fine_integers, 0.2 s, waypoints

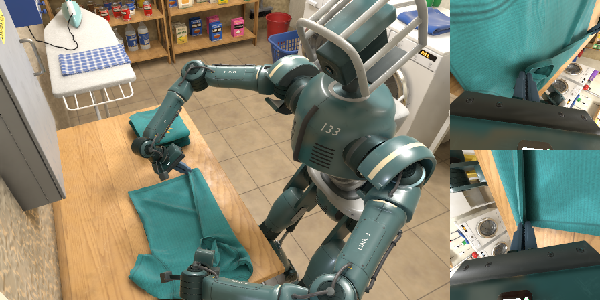R 383 -309 33, -64 1 -77, 77 -1 -64, 3. L 460 59 29, -35 -56 -75, -47 -58 66, 2. Base. Camera 622 536 928, -31 -67 -68, -91 42 0
38329,-30884,3262,-18352,-18036,6438,302,46022,5911,2946,22997,-7684,-2171,238,0,0,0

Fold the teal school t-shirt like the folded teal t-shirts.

38311,-30900,3281,-18357,-18038,6442,119,46067,5926,2935,23008,-7659,-2164,224,0,4,1
